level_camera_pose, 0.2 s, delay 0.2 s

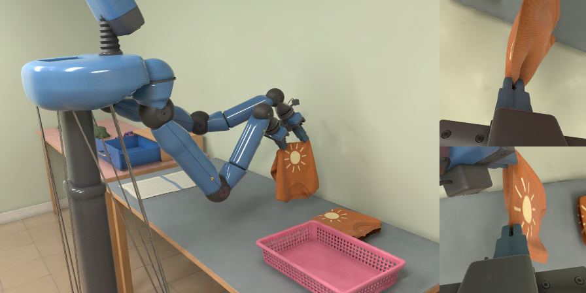R 225 458 1698, 38 72 58, 67 22 -71, 4. L 327 457 1783, 54 83 14, -55 23 80, 4. Base. Camera 759, -2 25 97, 100 6 0
R556614675538572558567522429004 L582614696554583514445523580004 B500500500

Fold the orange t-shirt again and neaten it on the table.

R556614675538572558567522429006 L582614696554583514445523580006 B500497500
